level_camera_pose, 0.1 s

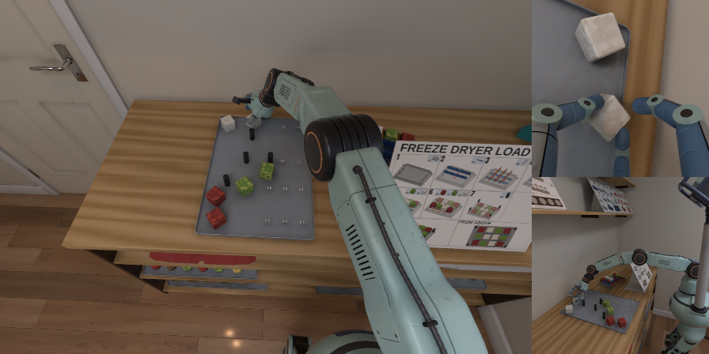R -50 640 711, -36 81 45, 41 -30 86, 39, tips 0 -29 146, 20 12 144, -24 17 146. Base. Camera 698, 0 83 56, 100 0 0
R488660428464581545541470586039t500500500i500500500m500500500 B500500500

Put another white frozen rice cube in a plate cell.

R488660428464581546541470586005t500526488i475485484m529479481
